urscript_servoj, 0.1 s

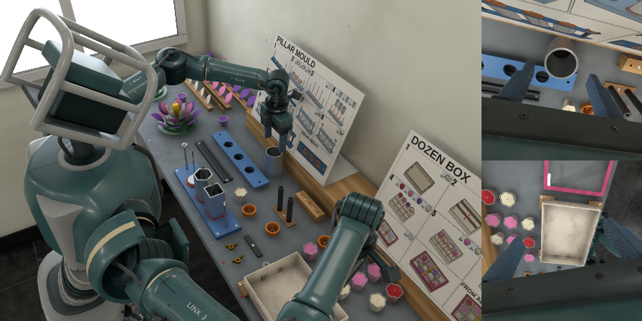R joints 138 74 -128 108 -76 95 -79, 395 -387 232, 0 0 -100, -94 -34 0, 110. L joints 98 24 -105 65 -79 82 -140, 581 163 133, 0 0 -100, 0 -100 0, 72. Torso joints 366. Base. Camera -9 -725 992, 35 66 -66, 88 -48 -1
servoj([2.4164, 1.2835, -2.2349, 1.8830, -1.3197, 1.6537, -1.3860]) # right
rq_move(0) # right
servoj([1.7120, 0.4186, -1.8352, 1.1422, -1.3703, 1.4379, -2.4492]) # left
rq_move(88) # left
set_torso([0.366])
set_base([0.000, 0.000, 0.0000])

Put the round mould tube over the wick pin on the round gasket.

servoj([1.6937, 0.4180, -1.8400, 1.1425, -1.3809, 1.4189, -2.4461]) # left
